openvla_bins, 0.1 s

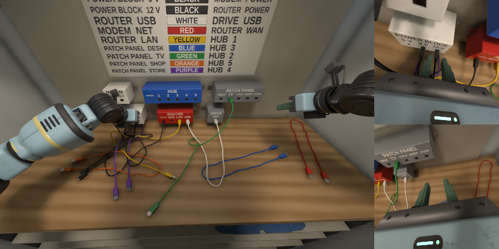R 351 -62 473, -8 0 100, 100 -6 8, 34. L -248 -16 615, 1 16 99, 100 -2 -1, 23. Base. Head 0 40. Camera 480, 0 -76 -64

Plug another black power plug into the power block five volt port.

128 128 128 128 128 128 78 127 125 108 128 128 128 53 128 128 128 128 128
